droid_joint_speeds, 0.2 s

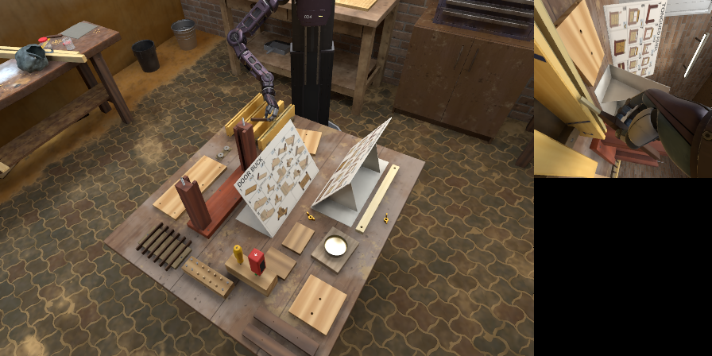R joints 38 53 -79 96 -27 -36 46, 537 -229 126, 62 -40 -67, 65 75 15, 8, tips 8 31 102, 21 49 104, 1 53 105, -8 34 48, -16 30 49. Torso joints 810. Base. Camera 1834 -57 1232, -63 -10 -77, -7 99 -8

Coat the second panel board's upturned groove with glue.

[0.30, -0.22, 0.04, -0.90, 0.00, 0.69, 0.13, 1.00, 0.000, 0.000, 0.000, 0.000, 0.000, 0.000, 0.000, 0.000, 0.000, 0.000, 0.000, 0.000, 0.000, 0.000, 0.000, 0.000, 0.000, 0.000, 0.00]
